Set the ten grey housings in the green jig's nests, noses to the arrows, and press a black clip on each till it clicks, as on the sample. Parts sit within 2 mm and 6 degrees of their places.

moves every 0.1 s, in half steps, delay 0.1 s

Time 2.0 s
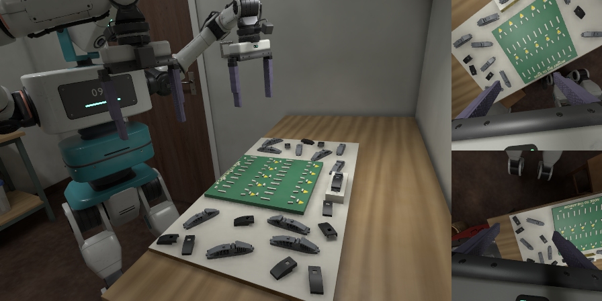C522 R457539390500600500577500563128e385485371 L519545458500600500423500437128e498484530

hold
B500500503
B500500510
B500500519
R501500502 B500500529
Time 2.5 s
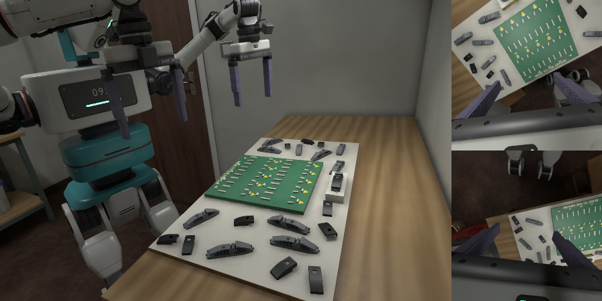C522 R458539391500600500576500565128e386485371 L520545461500600500424500435128e497484531

L500500503 B500500539
B500500548
B500500555
R501500502 B500500561
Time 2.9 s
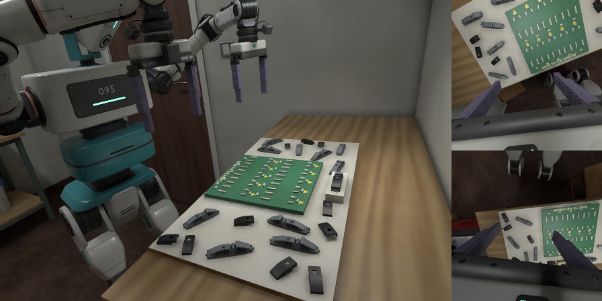C522 R467539400500600500569500573128e398485372 L520545476500600500431500427128e490484544

B500500567
L500500503 B500500572
B500500576
B500500578
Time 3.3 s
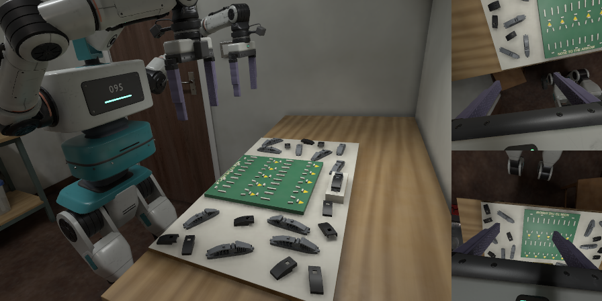C522 R481539421500600500550500587128e418485377 L516545507500600500450500414128e473484564

B500500579
B500500579
B500500578
B500500575
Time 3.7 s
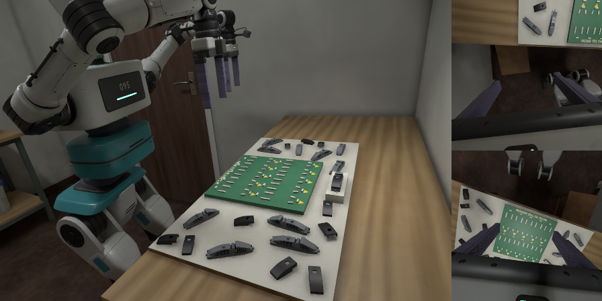C522 R491539446500600500528500596128e440485388 L503545538500600500472500404128e448485583

B500500571
B500500566
B500500560
L502500499 B500500553
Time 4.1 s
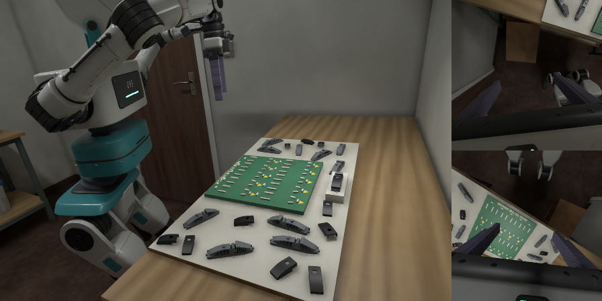C522 R494539469500600500507500600128e457485403 L487545562500600500493500400128e422485594

B500500545
B500500536
B500500527
R500500497 B500500518
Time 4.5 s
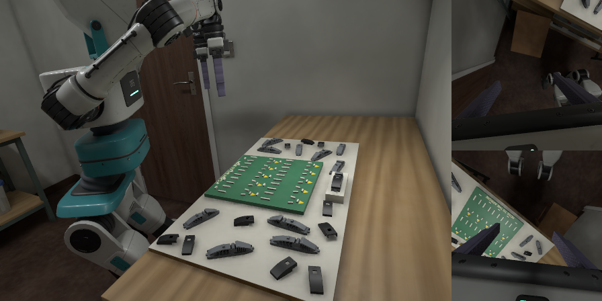C522 R493539484500600500494500600128e466485414 L474545574500600500506500400128e405484598

L503500497 B500500508
B506500501
B519500499
B534500500
